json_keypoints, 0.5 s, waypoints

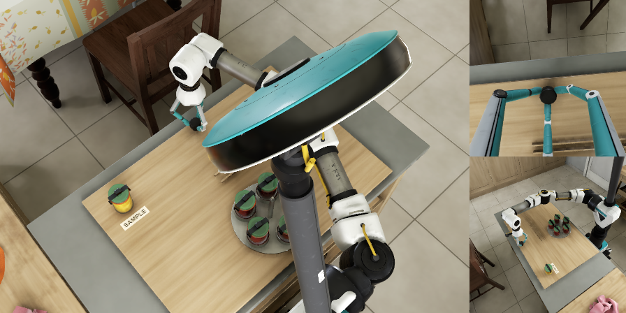R 790 -226 50, 0 0 -100, -59 -81 0, 30, tips 0 -20 198, 19 11 199, -19 11 199. Base. Camera 35 276 1461, 36 -32 -88, -67 -74 0
{"arm": {"points": [789.5, -226.6, 170.4, 804.4, -206.1, 50.5, 775.0, -246.7, 50.4], "thumb": [0.0, -19.9, 198.4], "index": [18.7, 11.3, 199.0], "middle": [-19.5, 11.4, 199.4]}, "base": [0.0, 0.0, 0.000]}

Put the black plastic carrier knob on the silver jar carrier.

{"arm": {"points": [648.3, -213.8, 244.6, 649.9, -196.5, 124.5, 647.4, -231.4, 124.6], "thumb": [0.0, -1.7, 192.4], "index": [-6.9, -3.4, 188.6], "middle": [6.8, -4.2, 188.7]}, "base": [0.0, -0.1, 0.000]}
